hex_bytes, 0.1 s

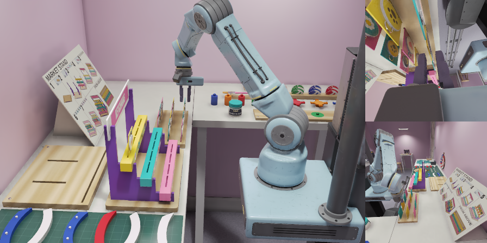R 3 569 1382, -2 96 -26, 100 0 -6, 16. Base. Camera 1498, 0 44 90, 100 0 0

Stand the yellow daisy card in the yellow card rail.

80C80082D7F880A801C71800800800
